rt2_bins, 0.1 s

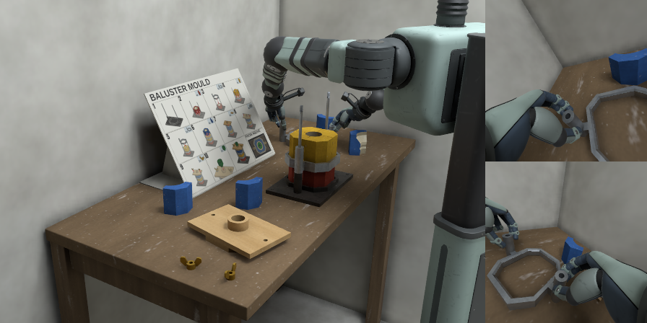R 547 -88 57, 32 51 -80, 85 -53 0, 14, tips 13 26 104, 20 53 106, 5 53 105, -8 36 47. L 668 39 58, -8 -31 -95, -97 25 0, 26, tips 13 -20 104, 20 -59 105, 5 -59 105, -8 -34 56. Base. Camera -795 995 598, 82 -45 -36, -48 -88 0

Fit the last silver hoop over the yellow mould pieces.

0 128 128 128 128 128 128 255 128 128 128 128 128 128 128 128 128 128 128 128 128 128 128 128 128 128 249 128 128 128 128 129 128 128 128 128 128 128 128 128 128 128
